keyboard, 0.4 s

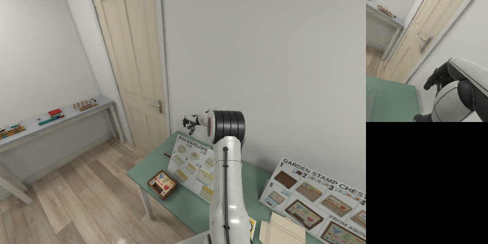R 40 663 845, -13 96 24, -43 -27 86, 41, tips 21 24 177, 27 111 179, 1 61 104, -16 57 94, -31 55 85. Base. Camera 845, 0 57 82, 100 0 0

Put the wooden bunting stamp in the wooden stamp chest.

> d99 f54 s33 q19 l12 x1 index -1 0 -1
